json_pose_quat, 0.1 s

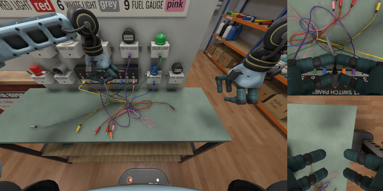R 375 -320 219, -1 0 -100, -100 -4 1, 25, tips 19 -21 109, 19 21 109, -19 21 109, -19 -20 109. L 473 170 220, 3 1 -100, -3 100 1, 0, tips 19 7 108, 19 -8 108, -19 -11 108, -19 11 108. Base. Head 0 48. Camera 132 -2 502, 67 0 -75, 0 -100 0
{"right": {"position": [0.375, -0.320, 0.219], "rotation": [0.002, 0.722, -0.692, -0.003], "gripper": 0.025, "thumb": [0.019, -0.021, 0.109], "index": [0.019, 0.021, 0.109], "middle": [-0.019, 0.021, 0.109], "ring": [-0.019, -0.020, 0.109]}, "left": {"position": [0.473, 0.170, 0.220], "rotation": [0.013, -0.017, 1.000, 0.005], "gripper": 0.000, "thumb": [0.019, 0.007, 0.108], "index": [0.019, -0.008, 0.108], "middle": [-0.019, -0.011, 0.108], "ring": [-0.019, 0.011, 0.108]}, "base": [0.000, 0.000, 0.000], "head": [-0.001, 0.838]}

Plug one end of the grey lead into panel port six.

{"right": {"position": [0.375, -0.318, 0.220], "gripper": 0.026, "thumb": [0.019, -0.022, 0.109]}, "left": {"position": [0.478, 0.170, 0.148], "rotation": [0.015, -0.014, 1.000, 0.000], "thumb": [0.019, 0.000, 0.103], "index": [0.019, 0.003, 0.100], "middle": [-0.019, 0.001, 0.100], "ring": [-0.019, 0.000, 0.099]}, "head": [-0.003, 0.837]}
